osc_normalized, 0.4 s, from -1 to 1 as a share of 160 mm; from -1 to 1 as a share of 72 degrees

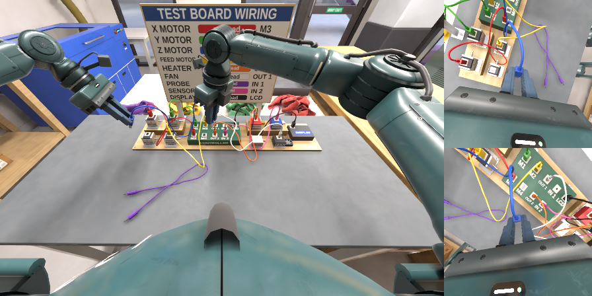R 515 34 171, 10 15 -98, 78 -62 -1, 15. L 494 289 184, 4 -48 -88, -100 -9 0, 15. Base. Head 0 47. Camera 109 0 465, 68 0 -73, 0 -100 0

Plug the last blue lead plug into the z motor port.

[0.308, 0.154, -0.197, 0.217, -0.092, 0.359, 0.99, 0.366, 0.137, -0.207, -0.236, -0.009, -0.050, 0.99, 0.000, 0.000, 0.000, 0.000, 0.000]
